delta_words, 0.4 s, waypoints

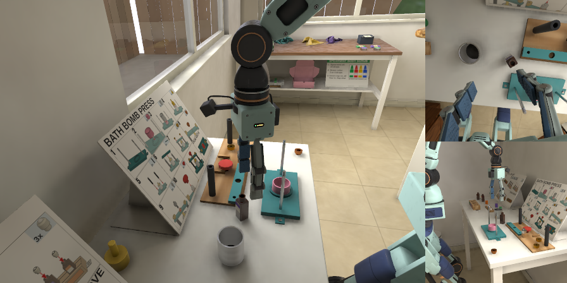R 63 364 459, 0 100 0, -16 0 99, 82. Base. Camera 533, -3 50 86, 100 5 0

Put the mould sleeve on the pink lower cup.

R left 53 down 56 near 66 ccw 10 open 3 B500500500
